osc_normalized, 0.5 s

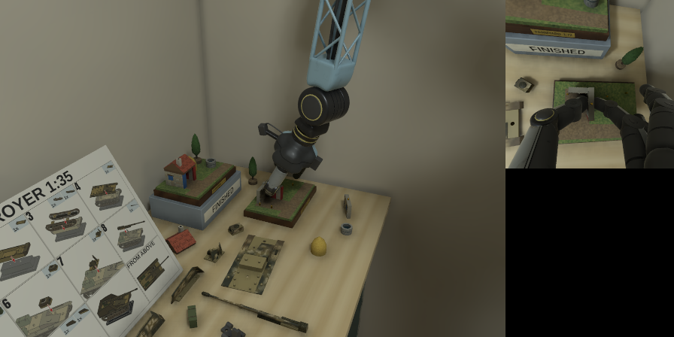R 624 444 60, 34 31 -89, 81 -58 11, 2, tips 0 -13 175, 30 95 176, 0 13 177, -30 95 176. Camera -302 631 610, 88 -13 -47, -15 -99 -1

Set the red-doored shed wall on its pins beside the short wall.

[0.002, -0.003, -0.038, 0.000, 0.000, 0.000, 1.00, 0.000, -0.127, 0.061, 0.000, 0.000, 0.000, 0.000, 0.189, 0.104, 0.000, 0.000, 0.000]
